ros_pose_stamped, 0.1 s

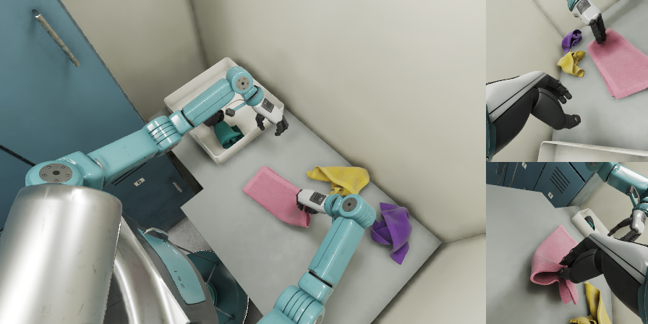R 524 -79 865, -1 8 -100, -17 98 8, 0, tips 15 37 125, 22 52 126, 3 51 125. L 615 184 927, 0 0 -100, -48 88 0, 38, tips 15 -20 124, 21 -73 125, 4 -73 125. Base. Camera 258 -181 1744, 23 37 -90, 76 -64 -7
right_pose: {position: {x: 0.5241, y: -0.0788, z: 0.8649}, orientation: {x: 0.086, y: -0.996, z: -0.040, w: 0.002}}
right_gripper: {position: 0.0000}
right_thumb: {thumb_x: 0.0150, thumb_y: 0.0374, thumb_z: 0.1247}
right_index: {index_x: 0.0215, index_y: 0.0515, index_z: 0.1259}
right_middle: {middle_x: 0.0031, middle_y: 0.0513, middle_z: 0.1250}
left_pose: {position: {x: 0.6153, y: 0.1841, z: 0.9272}, orientation: {x: 0.248, y: -0.969, z: 0.001, w: 0.002}}
left_gripper: {position: 0.0383}
left_thumb: {thumb_x: 0.0152, thumb_y: -0.0198, thumb_z: 0.1242}
left_index: {index_x: 0.0211, index_y: -0.0730, index_z: 0.1252}
left_middle: {middle_x: 0.0038, middle_y: -0.0734, middle_z: 0.1251}
base: {forward: 0.0000, left: 0.0000, turn_left: 0.000}

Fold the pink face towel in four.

right_pose: {position: {x: 0.5208, y: -0.0666, z: 0.8798}, orientation: {x: 0.086, y: -0.996, z: -0.030, w: 0.001}}
right_thumb: {thumb_x: 0.0190, thumb_y: 0.0679, thumb_z: 0.1107}
right_index: {index_x: 0.0189, index_y: 0.0308, index_z: 0.1160}
right_middle: {middle_x: 0.0047, middle_y: 0.0427, middle_z: 0.1204}
left_pose: {position: {x: 0.6156, y: 0.1843, z: 0.9271}, orientation: {x: 0.248, y: -0.969, z: 0.001, w: 0.002}}
left_gripper: {position: 0.0387}
left_thumb: {thumb_x: 0.0153, thumb_y: -0.0199, thumb_z: 0.1242}
left_index: {index_x: 0.0212, index_y: -0.0729, index_z: 0.1252}
left_middle: {middle_x: 0.0040, middle_y: -0.0741, middle_z: 0.1246}
